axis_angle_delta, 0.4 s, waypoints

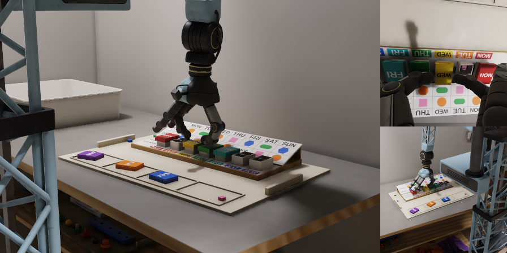R 601 65 856, 1 8 -100, 8 99 8, 40, tips 0 -33 158, 30 121 160, 0 31 160, -30 123 158. Camera -504 -773 1199, 77 60 -22, 61 -79 0

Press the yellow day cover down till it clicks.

position: 0.1 0.9 0.7; rotation: 0.96 -0.27 0.01 0.5; thumb: 0.0 0.1 0.0; index: 0.0 0.4 -0.3; middle: 0.0 0.0 0.0; ring: 0.0 0.1 -0.1
